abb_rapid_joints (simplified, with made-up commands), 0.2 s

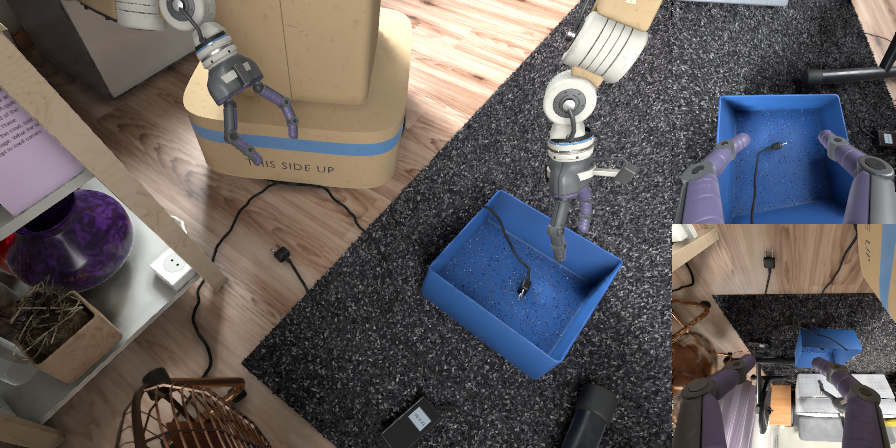R joints 46 17 -61 105 -34 -54 -41, 404 29 296, 36 53 -77, -83 56 0, 64, tips 0 -41 146, 0 40 146. L joints 84 61 -119 83 -14 -34 -110, 466 541 206, 43 31 -85, 78 -60 18, 80, tips 0 49 146, 0 -48 146. Torso joints 27. Camera 902 217 792, -57 -10 -82, -15 99 -1
T_ROB_R: MoveAbsJ [45.7,16.6,-60.8,105.2,-34.1,-54.5,-41.0], v10, fine, tool0;
T_ROB_R: g_MoveTo 64.5;
T_ROB_R: Set_thumb [0.0,-40.9,146.1];
T_ROB_R: Set_index [0.0,40.1,146.4];
T_ROB_L: MoveAbsJ [84.1,60.6,-118.7,82.6,-14.1,-34.0,-110.1], v10, fine, tool0;
T_ROB_L: g_MoveTo 79.6;
T_ROB_L: Set_thumb [0.0,48.6,145.6];
T_ROB_L: Set_index [0.0,-47.6,146.5];
Set_torso [27.1];

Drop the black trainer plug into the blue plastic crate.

Stop;
